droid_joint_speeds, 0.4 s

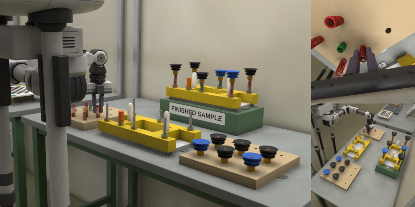R joints -94 93 86 108 86 93 99, 605 310 33, 0 0 -100, 92 -39 0, 16. Torso joints 617. Base. Camera -397 -976 407, 71 67 -21, 69 -72 2

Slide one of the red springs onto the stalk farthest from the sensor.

[0.05, 0.12, -0.15, 0.03, -0.17, 0.10, -0.10, 1.00, 0.000, 0.000, 0.000, 0.000]
